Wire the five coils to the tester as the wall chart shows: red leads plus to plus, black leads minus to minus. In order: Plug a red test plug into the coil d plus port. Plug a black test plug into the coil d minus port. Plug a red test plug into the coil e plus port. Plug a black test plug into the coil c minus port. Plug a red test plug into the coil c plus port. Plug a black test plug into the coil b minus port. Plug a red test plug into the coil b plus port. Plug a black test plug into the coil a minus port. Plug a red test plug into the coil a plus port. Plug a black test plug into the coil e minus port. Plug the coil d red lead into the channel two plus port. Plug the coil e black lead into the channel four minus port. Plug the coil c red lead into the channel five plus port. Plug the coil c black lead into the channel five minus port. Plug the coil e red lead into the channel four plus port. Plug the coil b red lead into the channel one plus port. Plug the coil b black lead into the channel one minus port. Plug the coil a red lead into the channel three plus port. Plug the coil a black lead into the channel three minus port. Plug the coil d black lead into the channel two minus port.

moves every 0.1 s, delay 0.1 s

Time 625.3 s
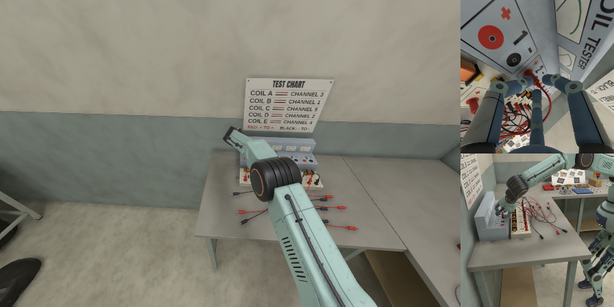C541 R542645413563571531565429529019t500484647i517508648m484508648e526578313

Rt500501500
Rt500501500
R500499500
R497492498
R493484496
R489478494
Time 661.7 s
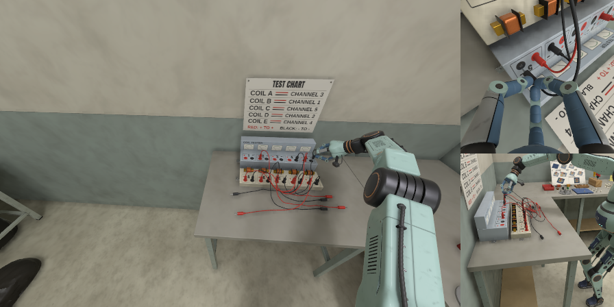C541 R617639407454571553454429554004t500484646i507499642m493500642e598580303

R500506500504500504500
R501507500503500504500
R501507500
R500507500
R499507500
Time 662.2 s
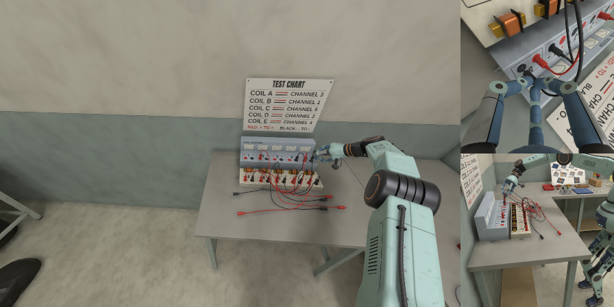C541 R617641407451567556457425551004t500484646i507499642m493500642e599582302

R500506500
R500504501500500500500
hold
hold
hold
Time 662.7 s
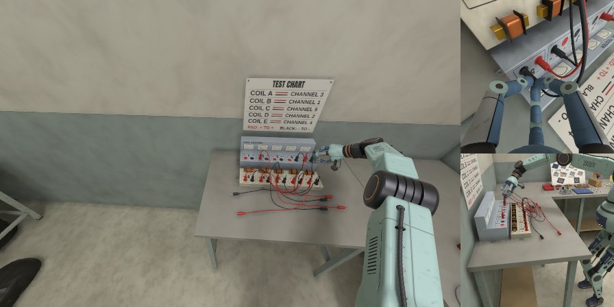C541 R617643407451566556457425550004t500484646i507500642m493500642e599582303

R500505500
R501508499
R501510499
R501512499
R501514499i485493489
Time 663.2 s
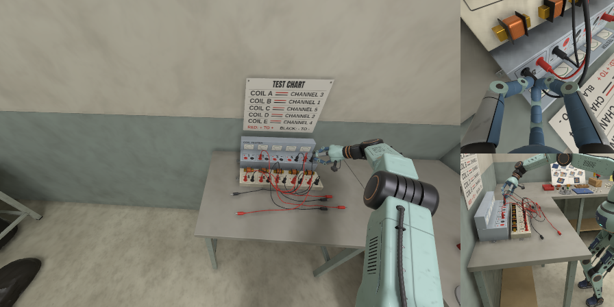C541 R617644407451566557457425550003t500485646i507502642m493502642e599583303

R501515499
R500512499
R500513500
hold
hold
